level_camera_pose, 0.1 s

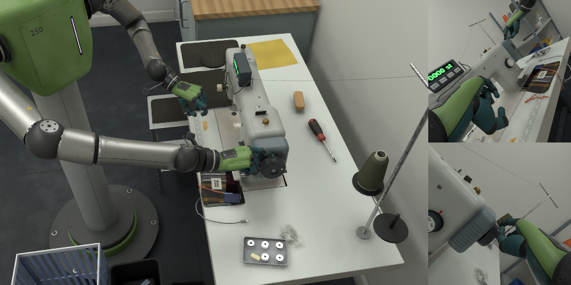R 123 925 732, 58 82 -1, 79 -56 25, 0, tips 32 78 95, 28 109 122, 6 40 64, -10 37 59, -22 37 55. L -40 1019 1050, 44 86 -26, -73 51 46, 12, tips 18 -28 107, 18 -66 108, 6 -44 74, -10 -40 66, -22 -39 59. Camera 1127, 1 74 67, 100 -1 0
R531731433558582499579444525000t500500500i500500500m500500500r500500500l500500500 L490755513544586474427551546012t500500500i500500500m500500500r500500500l500500500

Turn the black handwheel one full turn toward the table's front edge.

R534731433546589499586456524000m500500499 Lt500501501m500500499
